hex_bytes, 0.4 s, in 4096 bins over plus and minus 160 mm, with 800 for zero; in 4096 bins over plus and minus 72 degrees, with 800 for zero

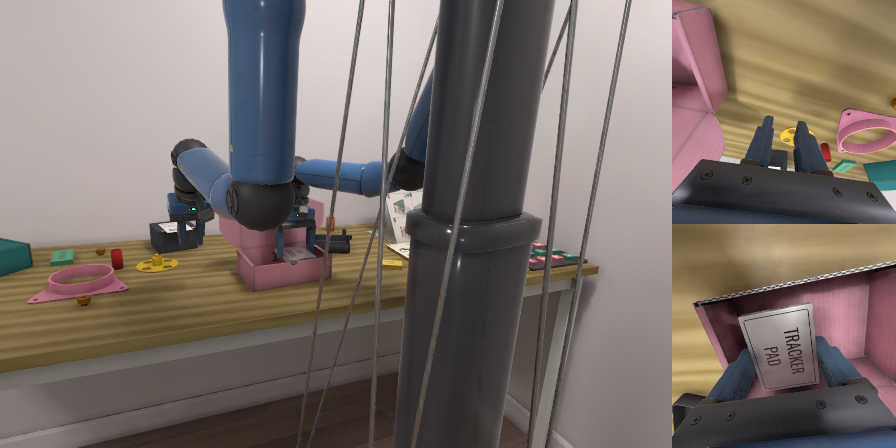R -101 349 1024, -1 100 -1, -88 -1 -47, 79. L -340 284 901, -19 92 36, -88 0 -47, 29. Base. Camera 1194, 1 25 97, 100 -3 0

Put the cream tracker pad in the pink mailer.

7F87FBA0D80080080031B800800800800800800B14800800800
